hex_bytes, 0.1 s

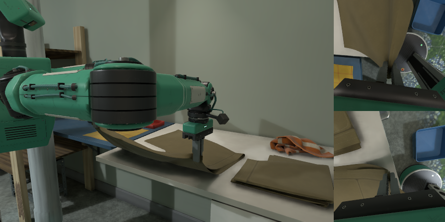R 100 286 679, 1 100 -1, -63 0 -78, 6. L -282 229 882, 0 100 -1, -61 -1 -80, 11. Base. Camera 383, 0 19 98, 100 0 0

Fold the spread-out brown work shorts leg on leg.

7FB8667E0800800800EEA7FD8367B5800800800EEA800800800
